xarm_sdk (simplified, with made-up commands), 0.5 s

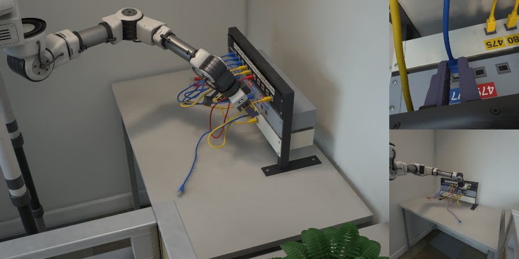R 880 -164 169, 56 -2 -83, 2 100 -1, 12. Base. Camera 298 -1448 1111, 23 78 -58, 95 -31 -4
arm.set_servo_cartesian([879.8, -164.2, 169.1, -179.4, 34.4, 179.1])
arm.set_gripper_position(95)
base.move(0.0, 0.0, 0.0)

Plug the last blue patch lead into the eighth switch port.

arm.set_servo_cartesian([879.3, -164.2, 168.6, -179.4, 34.4, 179.1])
arm.set_gripper_position(0)
base.move(-0.1, 0.1, 0.0)
